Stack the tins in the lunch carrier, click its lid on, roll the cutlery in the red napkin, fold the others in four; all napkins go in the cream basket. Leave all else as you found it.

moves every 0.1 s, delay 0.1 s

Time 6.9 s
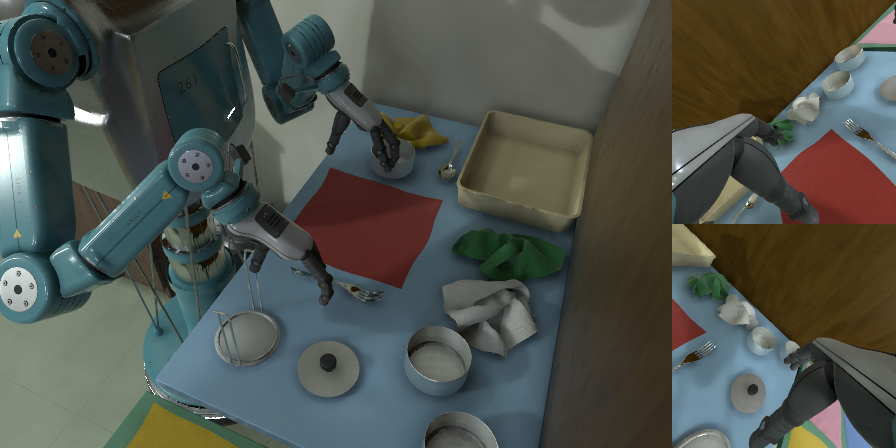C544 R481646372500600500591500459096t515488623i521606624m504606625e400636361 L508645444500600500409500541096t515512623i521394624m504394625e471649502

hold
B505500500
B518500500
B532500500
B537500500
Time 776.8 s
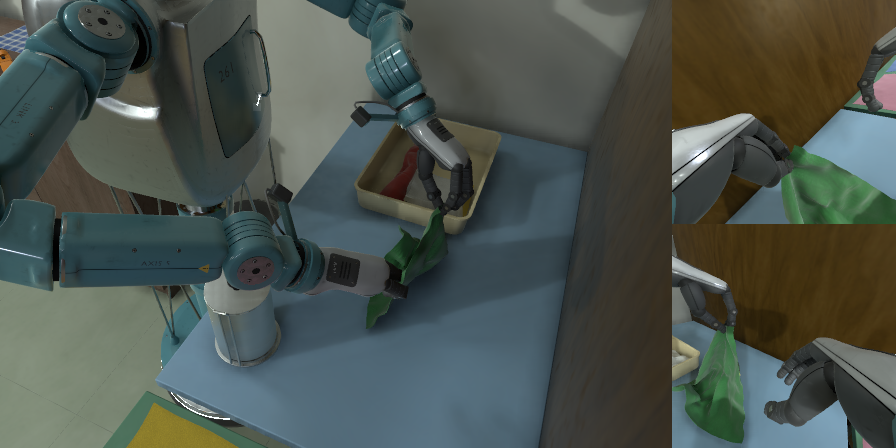C544 R510643369522583551596492472037t515521624i521573626m504573625e409583335 L539637404502596473422519560000t515452620i520444624m504446623e517603505

R503496507507499498500t500499500i500501500 L509468505495497500500e507486508
R504496507506499499500 L509467505495497500500e506488508
R504497507506500499500 L508468506495497499500e505489508
R504497508507500498500 L507467505494497499500
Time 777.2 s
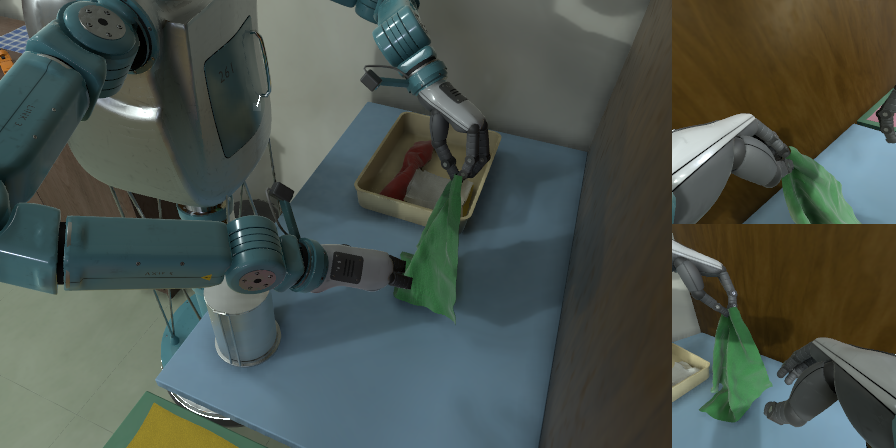C544 R512641373523578559596492472039t515520624i521574626m504574625e410583335 L543623406505594466420524555000t515452620i520444624m504446623e520597508

R504497509507500498500t501499500m500501500 L506467504494497500500
R504498509507500498500 L505467505495497500500
R504498509507500499500i500501500 L505467505495497499500
R504498510507500499500t500499500 L505466505494496499500
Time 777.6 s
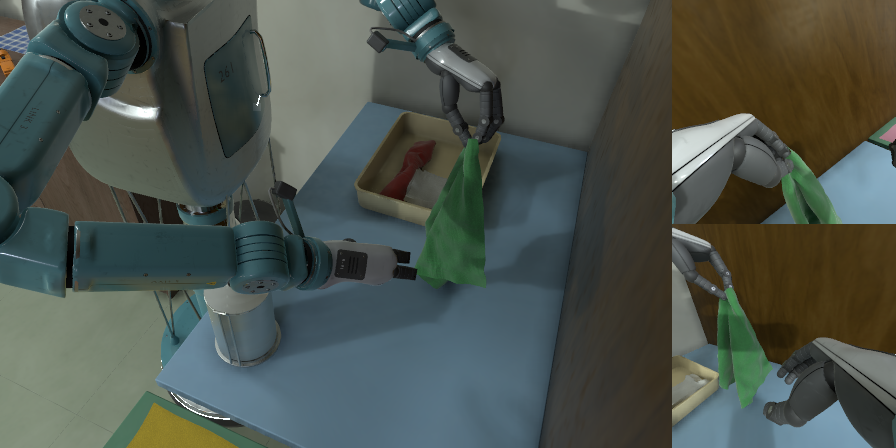C544 R513640377525570566596493471040t515520624i521574626m504575625e412585335 L546608408507591458418529549000t515452620i520444624m504446623e522593511

R505498510506500498500 L504467505495496499500e503486503
R504499508506500499500 L504470504495497499500e503486503
R503499507505500499500 L504475503496497500500
R503499505503500499500 L503482502497498500500
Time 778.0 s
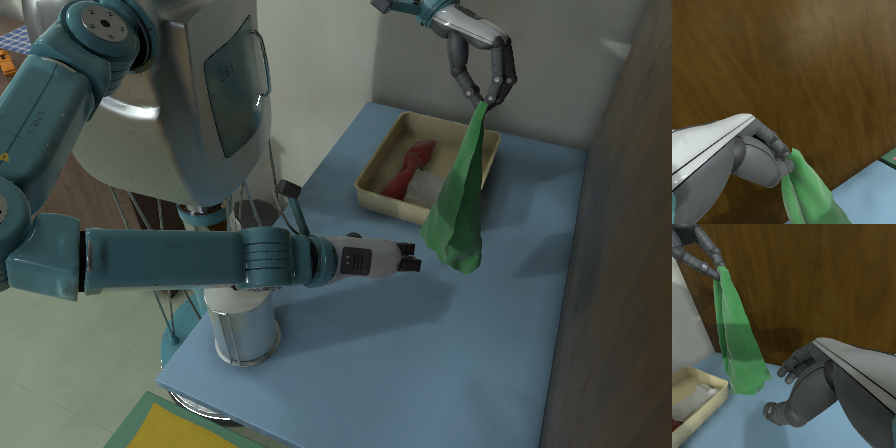C544 R515639381527563573595494471041t515519624i521575626m504575625e414587335 L548594409511587452415534542000t515452620i520444624m504446623e523586512

R502499503502500499500 L501489501
L500495501
R500500501
L500500500499500500500
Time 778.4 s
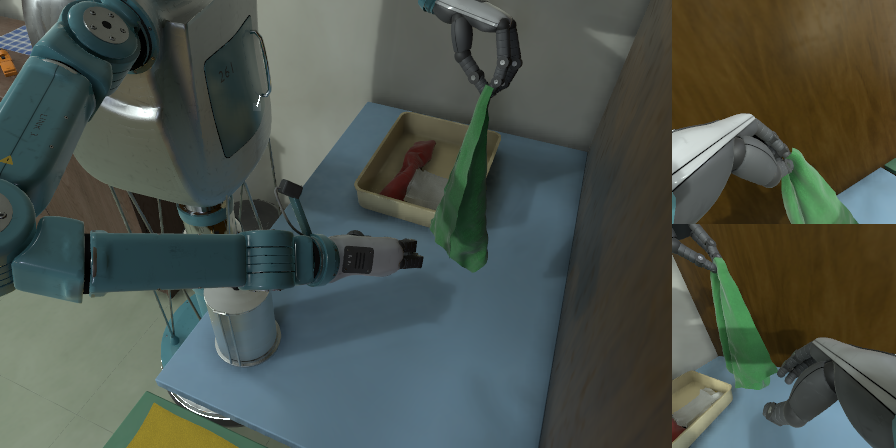C544 R516639382527561574595493471041t515519624i521575626m504575625e414588335 L548591410511586451415534541000t515452620i520444624m504446623e523585512

hold
hold
hold
hold
